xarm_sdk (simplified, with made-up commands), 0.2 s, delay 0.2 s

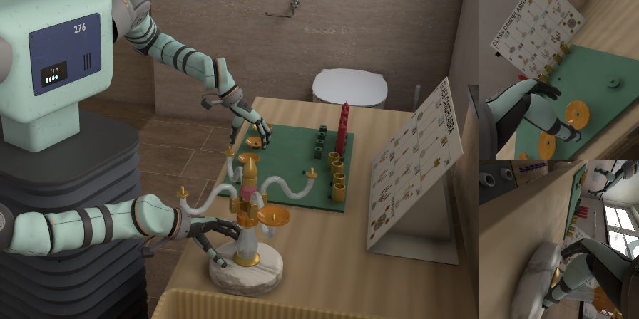R 468 35 36, 80 14 -59, -12 99 8, 79, tips 3 -6 103, 13 87 104, 3 85 105. L 269 416 71, 0 0 -100, -94 -33 0, 72, tips 13 3 105, 20 -82 105, 6 -81 105. Base. Camera 1036 -834 818, -47 74 -48, 84 55 2
right.set_servo_cartesian([468.4, 35.2, 36.1, 172.5, 53.8, -179.4])
right.set_gripper_position(838)
right.move_thumb(2.5, -6.1, 103.2)
right.move_index(12.8, 87.2, 104.1)
right.move_middle(2.7, 84.6, 105.5)
left.set_servo_cartesian([268.8, 415.6, 71.5, 179.9, -0.1, -70.5])
left.set_gripper_position(758)
left.move_thumb(12.8, 2.9, 104.5)
left.move_index(19.9, -81.7, 105.4)
left.move_middle(5.8, -81.4, 105.5)
base.move(0.0, 0.0, 0.0)

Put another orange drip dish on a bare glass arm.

right.set_servo_cartesian([468.5, 34.6, 29.7, 173.2, 53.3, -179.0])
right.set_gripper_position(827)
right.move_thumb(12.5, -6.2, 104.5)
right.move_index(17.8, 85.5, 105.1)
right.move_middle(3.1, 84.4, 105.4)
left.set_servo_cartesian([271.2, 414.5, 71.1, 179.9, -0.1, -70.5])
left.move_thumb(12.8, 2.5, 104.6)
left.move_index(19.9, -81.9, 105.4)
left.move_middle(5.8, -81.6, 105.5)
base.move(0.2, -0.1, 0.0)
